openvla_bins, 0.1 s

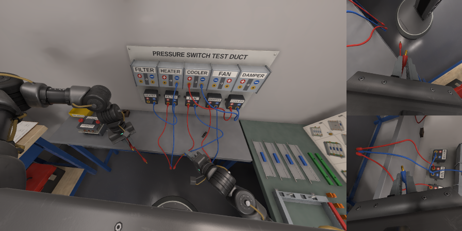R 78 203 613, -53 -25 81, -37 -79 -49, 12. L -223 156 605, 20 78 59, -82 46 -33, 12. Base. Head 6 49. Camera 1534, 0 -66 -75

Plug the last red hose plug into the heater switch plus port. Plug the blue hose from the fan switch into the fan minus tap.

131 115 125 110 118 151 1 129 120 129 126 113 102 1 128 128 128 128 128
